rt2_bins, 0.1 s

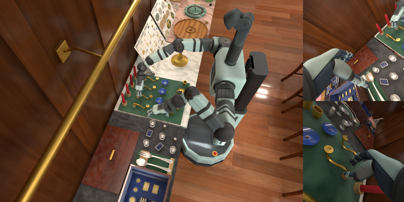R 603 41 76, 1 0 -100, 12 99 0, 28, tips 12 19 104, 20 60 105, 5 59 105, -9 34 56. L 423 369 355, 0 0 -100, -100 -1 0, 81, tips 13 10 103, 18 -89 104, 3 -89 105, -11 -90 102. Base. Camera 347 940 1344, 11 -55 -83, -99 -16 -2

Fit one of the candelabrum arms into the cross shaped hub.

0 128 128 128 128 128 128 168 128 128 128 128 128 128 128 128 128 128 128 128 128 128 128 128 128 128 0 128 128 128 128 128 128 128 128 128 128 128 128 128 128 128
